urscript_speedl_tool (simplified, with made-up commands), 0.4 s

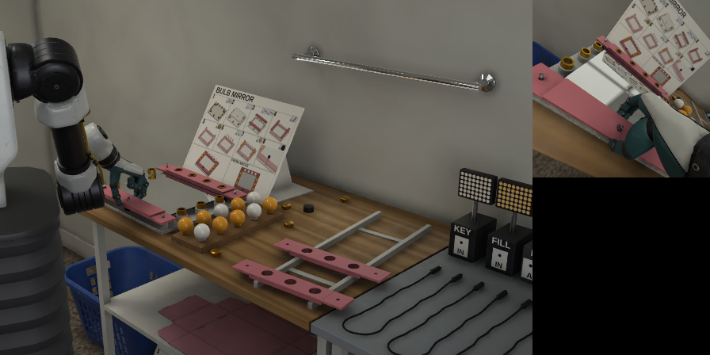R -389 734 1893, 0 100 0, 73 0 69, 43, tips 16 17 124, 24 76 125, 6 76 125, -10 42 56, -22 42 51. Base. Camera 779, 0 34 94, 100 1 0

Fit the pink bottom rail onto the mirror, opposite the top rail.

speedl(in_tool([-0.001, -0.002, 0.003, 0.00, 0.00, 0.00]), a=5)
rq_move(137)
set_thumb([-0.011, -0.113, 0.040])
set_index([0.005, 0.063, 0.015])
set_middle([0.002, 0.060, 0.020])
set_ring([0.000, 0.000, 0.000])
set_little([0.000, 0.000, 0.000])
set_base([0.000, 0.000, 0.000])
